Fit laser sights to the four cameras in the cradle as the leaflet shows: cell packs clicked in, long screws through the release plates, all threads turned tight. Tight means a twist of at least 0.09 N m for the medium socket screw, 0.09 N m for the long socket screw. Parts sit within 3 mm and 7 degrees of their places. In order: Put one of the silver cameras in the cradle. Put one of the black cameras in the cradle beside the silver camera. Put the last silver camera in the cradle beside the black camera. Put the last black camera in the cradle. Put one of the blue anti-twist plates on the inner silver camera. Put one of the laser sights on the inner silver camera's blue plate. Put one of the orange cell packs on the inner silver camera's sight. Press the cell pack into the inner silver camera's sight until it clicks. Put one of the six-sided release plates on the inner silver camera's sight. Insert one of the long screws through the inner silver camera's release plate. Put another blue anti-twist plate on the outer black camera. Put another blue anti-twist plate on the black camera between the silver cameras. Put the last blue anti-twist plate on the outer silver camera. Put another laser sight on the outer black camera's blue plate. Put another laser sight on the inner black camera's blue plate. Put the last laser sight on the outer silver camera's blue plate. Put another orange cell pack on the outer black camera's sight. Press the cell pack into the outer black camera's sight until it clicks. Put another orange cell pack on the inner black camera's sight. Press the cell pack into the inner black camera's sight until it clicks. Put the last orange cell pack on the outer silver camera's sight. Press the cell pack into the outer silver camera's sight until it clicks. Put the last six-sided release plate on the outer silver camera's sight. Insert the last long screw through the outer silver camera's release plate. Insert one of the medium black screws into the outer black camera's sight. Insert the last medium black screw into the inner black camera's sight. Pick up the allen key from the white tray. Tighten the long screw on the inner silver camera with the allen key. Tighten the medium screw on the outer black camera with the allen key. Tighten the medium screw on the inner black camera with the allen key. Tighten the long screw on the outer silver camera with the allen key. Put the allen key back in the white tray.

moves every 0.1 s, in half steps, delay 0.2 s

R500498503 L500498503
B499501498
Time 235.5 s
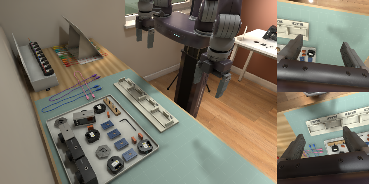C538 R508594470499600500554500416094e524488518 L565601384500600500552500415094e577496432

B497503492
B494507483
B492511474
B489514466
B486517459
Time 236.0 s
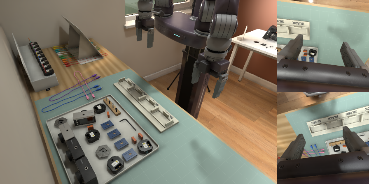C538 R508594471500600500550500414094e526488518 L562601384500600500549500413094e577496431

B484521452
B483523446
B481526439
L502498501 B479528435
B478530430
